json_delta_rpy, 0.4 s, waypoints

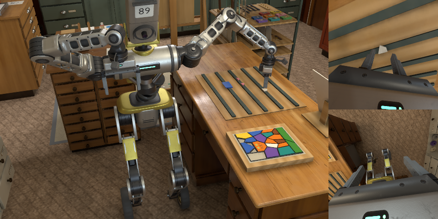R 318 -126 352, 0 0 -100, 0 -100 0, 110. L -40 678 60, 0 0 -100, 86 -51 0, 45. Base. Camera 1397 -177 931, -83 16 -54, 22 98 -5

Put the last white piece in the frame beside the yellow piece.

{"right": {"position": {"x": -0.1, "y": 0.1, "z": 0.0}}, "left": {"position": {"x": -0.7, "y": -0.6, "z": -31.1}, "rotation": {"roll": -0.1, "pitch": 0.0, "yaw": 2.0}}, "base": {"forward": -0.2, "left": 0.0, "turn_left": 0.0}}
